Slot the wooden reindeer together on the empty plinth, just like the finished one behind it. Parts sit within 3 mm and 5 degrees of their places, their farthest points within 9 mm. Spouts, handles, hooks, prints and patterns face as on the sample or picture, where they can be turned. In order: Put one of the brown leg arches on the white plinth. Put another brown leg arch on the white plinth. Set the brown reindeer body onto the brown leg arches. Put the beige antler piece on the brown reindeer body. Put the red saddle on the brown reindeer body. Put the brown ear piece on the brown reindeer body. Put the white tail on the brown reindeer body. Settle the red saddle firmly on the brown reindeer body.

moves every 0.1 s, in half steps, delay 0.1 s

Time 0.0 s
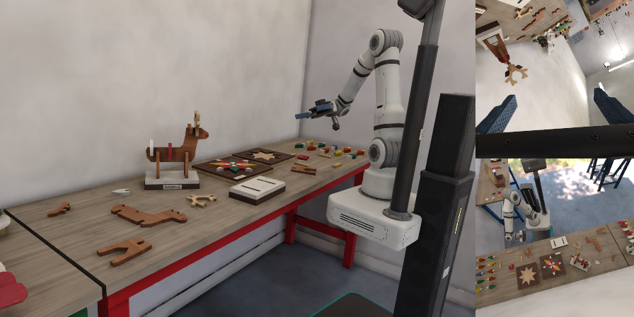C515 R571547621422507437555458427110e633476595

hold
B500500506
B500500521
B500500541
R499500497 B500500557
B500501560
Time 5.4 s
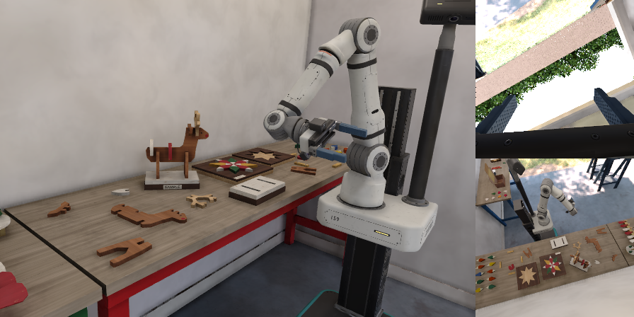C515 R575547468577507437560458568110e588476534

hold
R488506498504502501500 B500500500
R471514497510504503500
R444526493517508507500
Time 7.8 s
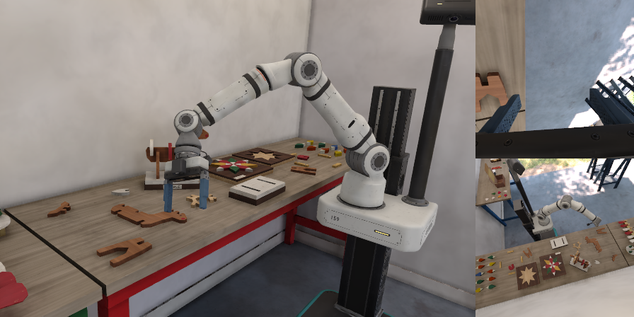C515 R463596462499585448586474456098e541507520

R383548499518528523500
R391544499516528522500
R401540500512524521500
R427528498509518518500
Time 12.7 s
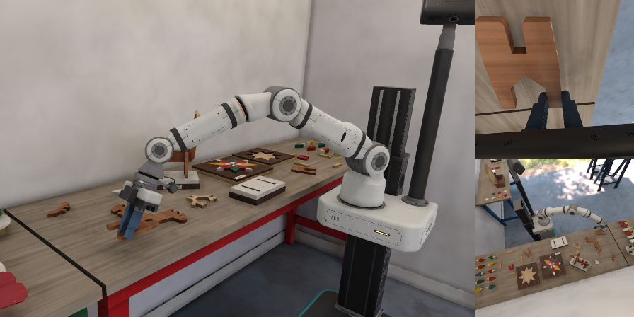C515 R431612458470589466575500433018e530528511

R499530502
R499540502
R500542500
R500536500
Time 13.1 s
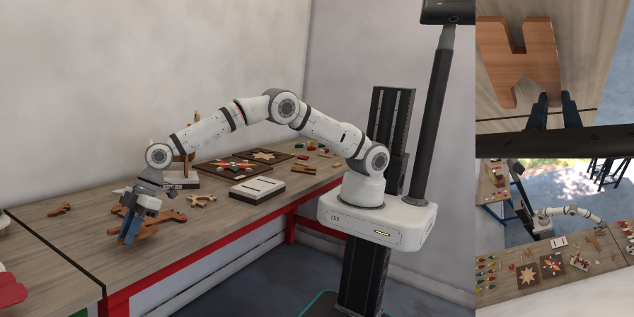C515 R431619458470589466575500433018e528531511

R500524500
R500514500500500500519
hold
hold
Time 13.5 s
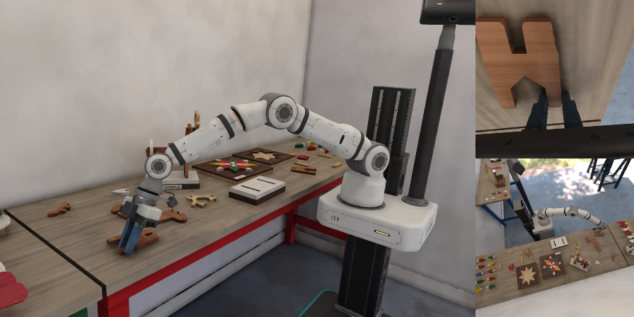C515 R431623458470589466575500433020e528533510

hold
hold
hold
hold
R499492502
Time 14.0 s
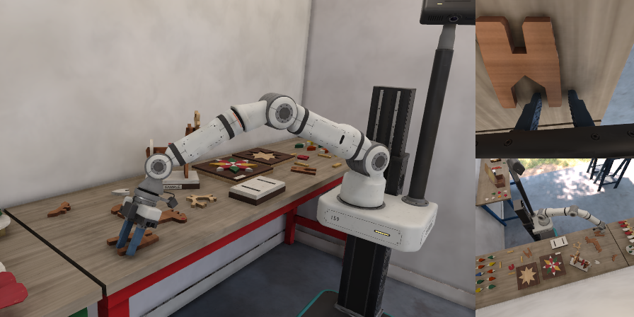C515 R431623458470589466575500433037e528533510

R501482503500500500511
R503470509500502500500
R507464519500504500540
R508464534500506500533
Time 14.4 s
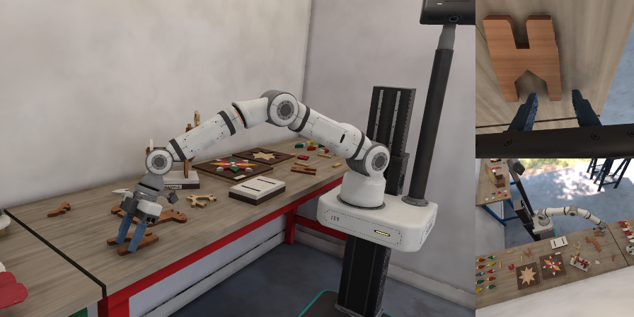C515 R432618460469589467574500432057e529529512

R511466545500508500540
R513472552500510500532
R513476550500510500500
R511482539500508500500
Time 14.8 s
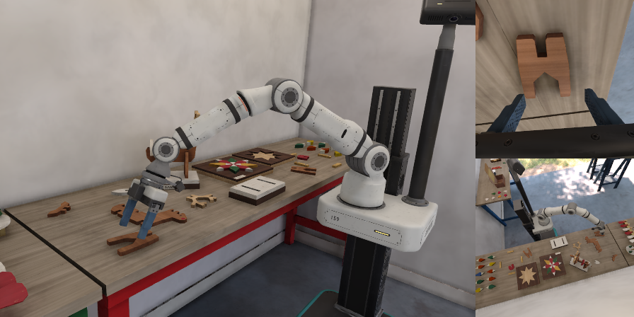C515 R434612469467589468569500428093e532520517

R506486527500506500500
R505494512
hold
hold
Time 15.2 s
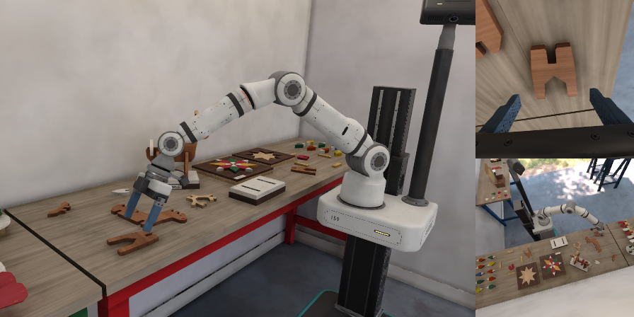C515 R435611473466589469567500426098e534517518

hold
hold
R497508497
R494520494
R490536491
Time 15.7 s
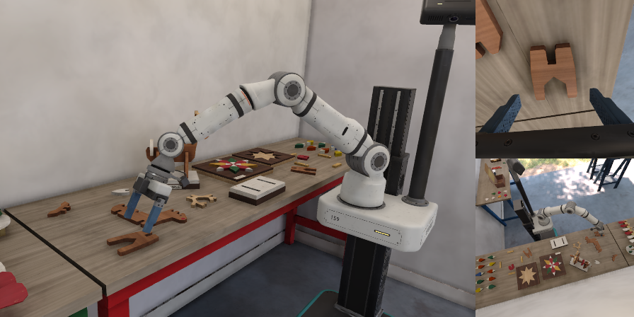C515 R434613472466589469567500426098e533518518

R488544490
R490546493501498498500
R495540496
R498526499500500500500
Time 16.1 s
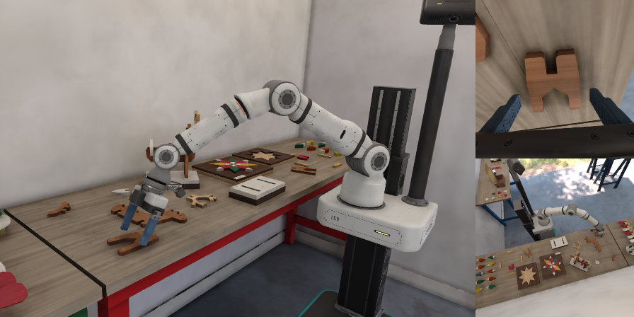C515 R432621471467589469568500427098e529525516

R500514500
R500506500
hold
hold
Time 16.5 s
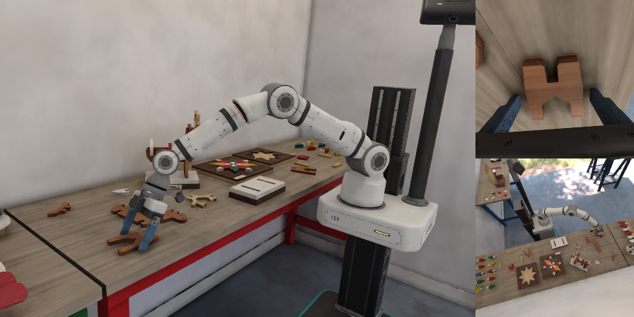C515 R432623471467589469568500426098e529526516

R500500500500500500460
R500500500500500500460
R500500500500500500460
R500500500500500500460
R502500501500500500460
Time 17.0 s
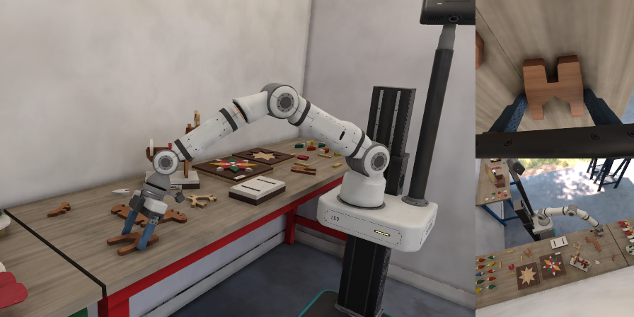C515 R432623471467589469568500426078e529526516

R502500501500500500490
R500500500500500500490
R500496500500500500490
R500490500
R500478500
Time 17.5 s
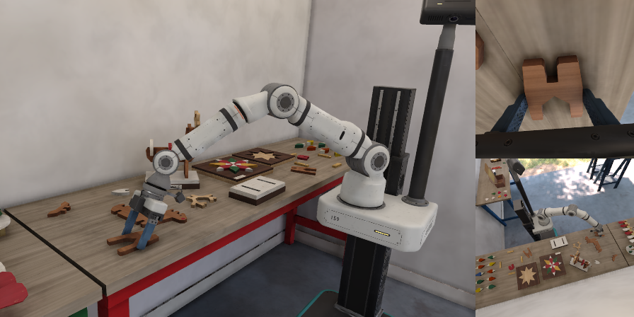C515 R432623471467589469568500426077e529525516

R500468500
R500458500
R500454500
R500462500
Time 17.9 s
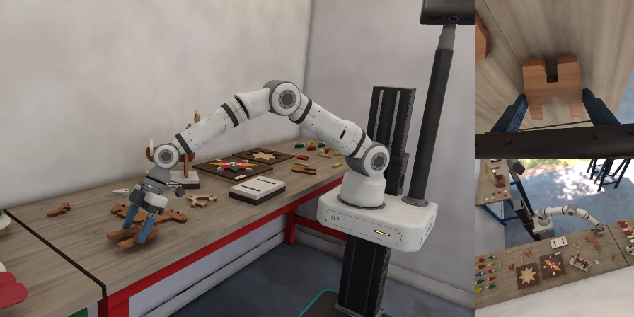C515 R432616471467589469568500426077e531522517

R500476500
R500488500
hold
hold
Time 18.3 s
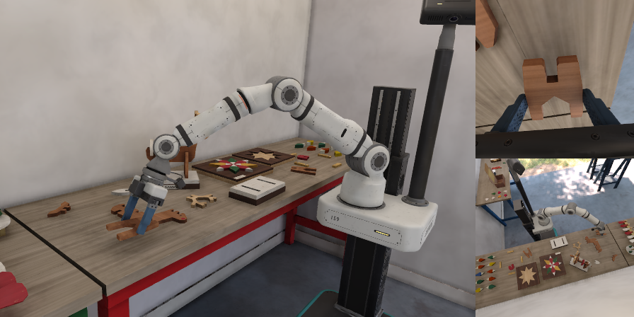C515 R432612471467589469568500426077e532521517

hold
R507496511503498499500
R517494524505496497500
R534488546509494497500
R547486563514494494500
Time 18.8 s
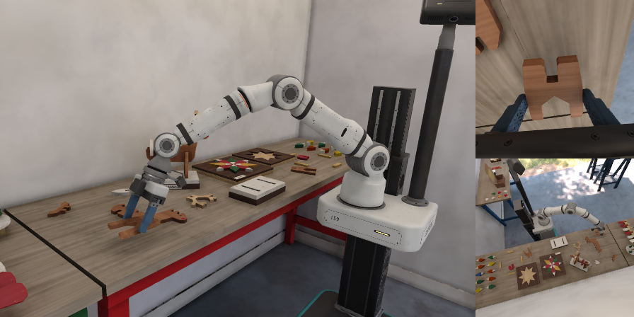C515 R435612474468590471569501428077e534517519

R561482580518494491500
R568484589520492490500
R573484594521494488500
R577484594522496484500
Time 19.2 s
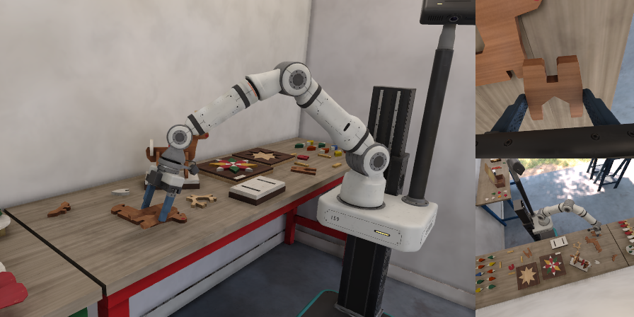C515 R447608489474595480573506432077e541506525

R577484594521500481500
R577484594523500480500
R577482596524502478500
R577482594526502479500
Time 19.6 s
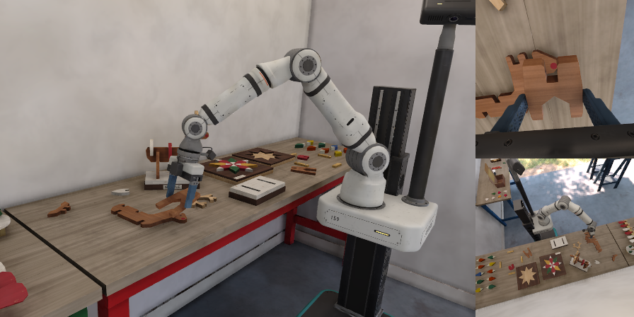C515 R462605508486599494574506433077e548497531

R579482594526502477500
R579480594529502476500
R579478594529502476500
R579476594529500474500
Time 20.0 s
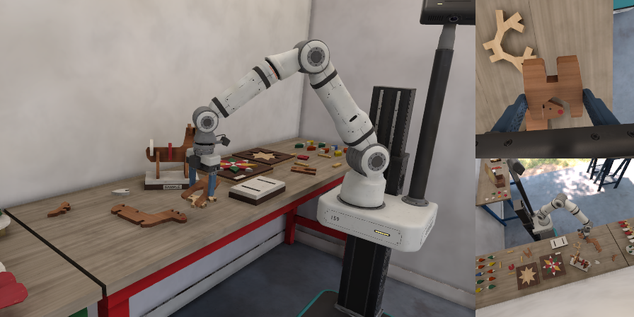C515 R478601526501599512574507433077e554491535

R582476593527498473500
R582476593528498471500
R582478593528496471500
R580480592528496471500
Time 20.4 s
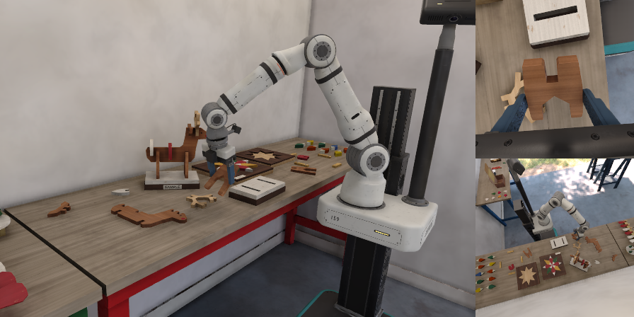C515 R494597545519594530576505435077e559488539

R580482592527496473500
R579486594527496473500
R579492594527496473500
R577500594527496473500
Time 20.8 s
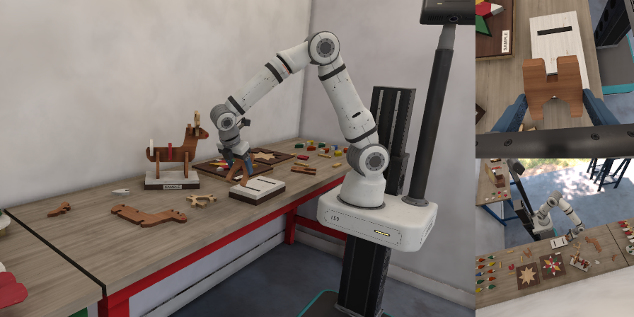C515 R510594563534582546579502439077e562486542

R575508593526498477500
R572514590524498478500
R566518584521500481500
R557520573517500485500
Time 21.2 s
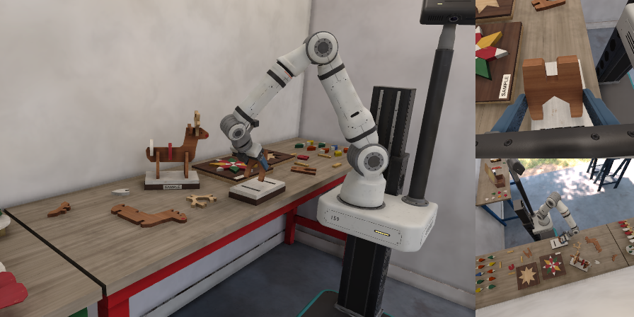C515 R525596581544567559580500440077e560487547

R542518553513500492500
R527512534510498495500
R514504517
hold
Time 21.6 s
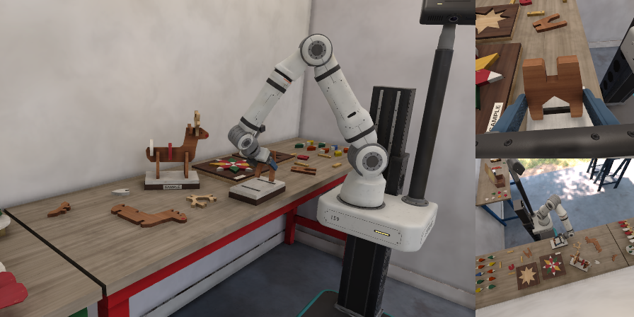C515 R533599591548559565581500441077e559488549

R500500500
hold
hold
R501504498
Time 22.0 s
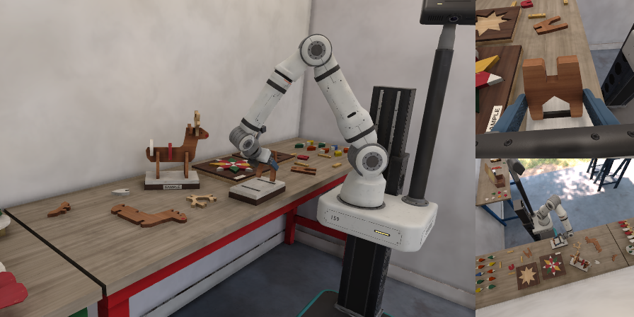C515 R533599591548559565581500441077e559488549

R501506496499500497500
R503508499
R504508501
R505508504
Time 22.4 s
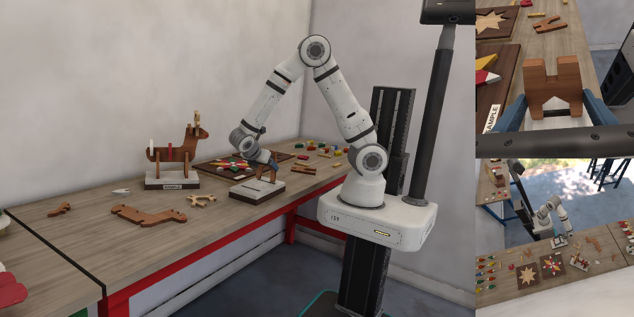C515 R533600591548559565581499441077e557489549

R505508506
R503506505
R503506505
R500504500506500495500
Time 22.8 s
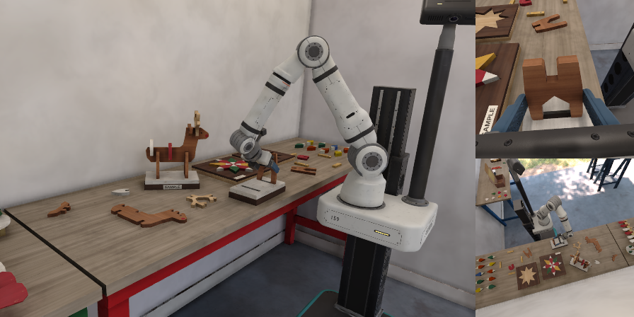C515 R534601592548559565581499441077e557489550

R497506497511500491500
R495506494
R497508497503500499500
hold
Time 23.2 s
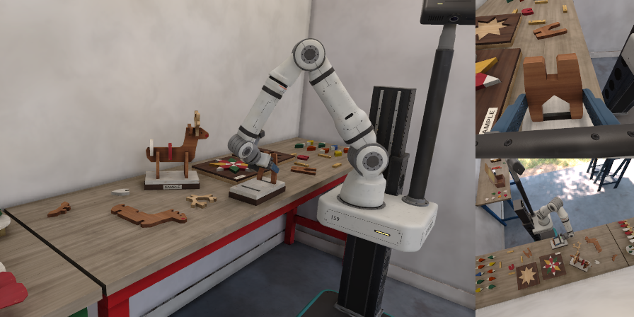C515 R534601591551552568580499441077e553492549

hold
hold
R498506499
R498502499497500501500
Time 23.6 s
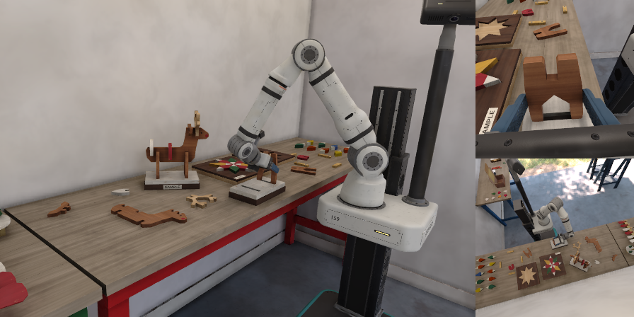C515 R534601591551552568580499441077e553492549

R498498499
R498492499
R499488497
R499486496497500501500
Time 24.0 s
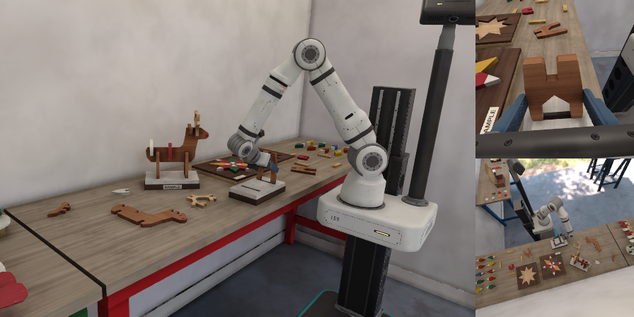C515 R533600591551553568581499441077e554491549

R497488497
R499492497
R498496499
hold
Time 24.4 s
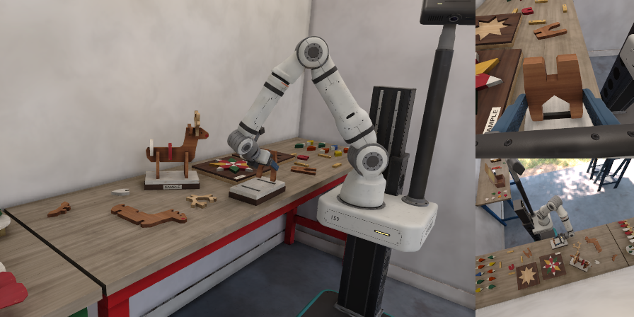C515 R533599591550554567581499441077e556490549

hold
hold
R500504500499500502500
R500506500
R501508503499502502500
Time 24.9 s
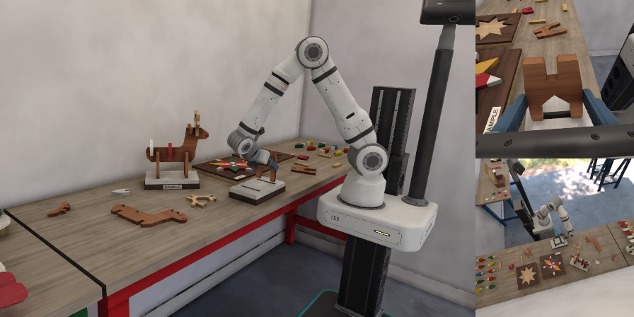C515 R533599591550555567581499441077e556490549

R503508503
R505508506
R505508506
R505508506
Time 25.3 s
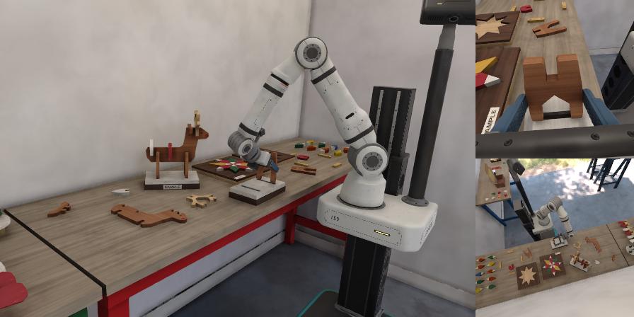C515 R534601592550555567580499440077e555490549

R503506503
R500504500506498495500
R497504495511498493500
R495504494511500493500
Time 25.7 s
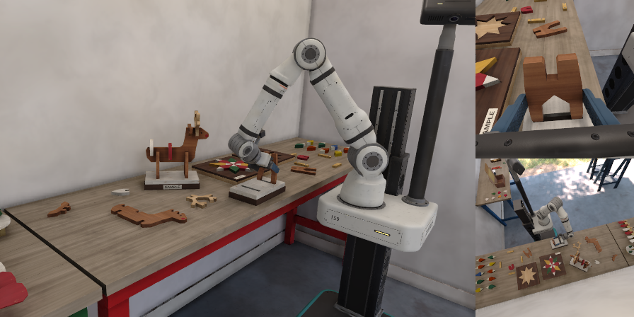C515 R534602592551551569580499441077e552492549

hold
hold
hold
R498506499506500495500
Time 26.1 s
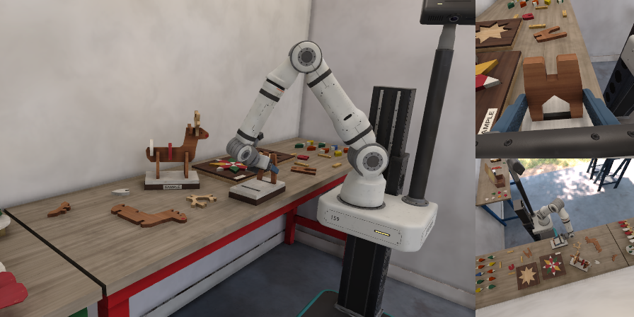C515 R534602591552549570580499440077e551493548

R495510494514500490500
R494516494514500490500
R495518496508500494500
R500518500
